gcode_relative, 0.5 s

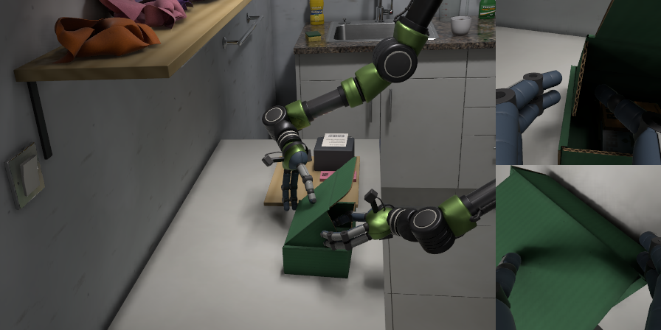R 530 -95 106, -2 54 -84, 29 -80 -52, 126, tips 0 -72 146, 12 71 147, -12 71 147. L 490 85 116, 92 -29 -27, -29 -96 4, 35, tips 0 26 145, 12 -25 147, -12 -26 147. Base. Camera 719 1266 822, -4 -91 -40, -99 8 -8

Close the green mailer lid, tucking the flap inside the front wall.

T1 G91 G1 X0.0 Y0.0 Z0.0 A0.0 B0.0 C0.0 S125.5
T2 G91 G1 X-17.7 Y6.1 Z5.0 A0.8 B1.6 C0.8 S39.8
T2 M100 (thumb) 0.0 -1.2 -0.1
T2 M100 (index) 0.0 2.7 0.0
T2 M100 (middle) 0.0 2.9 -0.2
